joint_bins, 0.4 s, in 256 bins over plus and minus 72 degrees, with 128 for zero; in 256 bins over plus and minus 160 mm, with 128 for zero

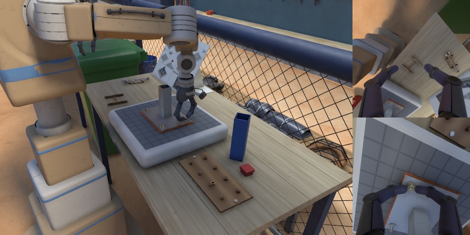R joints 86 28 -112 79 -66 0 -49, 427 -268 79, 0 0 -100, -98 -21 0, 14, tips 0 -16 130, 0 15 131. L joints 114 53 -104 134 -84 14 23, 293 311 251, 0 -1 -100, 84 55 0, 57, tips 0 37 146, 0 -36 146. Torso joints 564. Base. Camera -156 -947 599, 54 68 -50, 78 -62 -1

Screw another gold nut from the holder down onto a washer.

136 126 113 132 140 134 50 9 128 133 128 128 124 128 128 128 128 128 128 128 128 115 128 128 128 128 128 128 128 128 128 128
